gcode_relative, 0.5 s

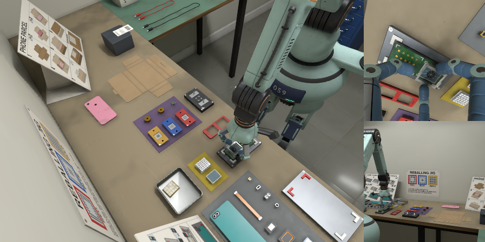R 416 -2 853, 0 0 -100, 98 -18 0, 40, tips 0 -26 132, 25 14 134, -25 14 134. Base. Camera 801 137 1548, -41 -42 -81, -65 76 -6

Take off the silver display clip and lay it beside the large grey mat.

G91 G1 X-2.9 Y42.8 Z15.0 A0.0 B0.0 C0.0 S24.5
M100 (index) -2.0 -0.5 -1.5
M100 (middle) 2.2 -0.3 -1.8
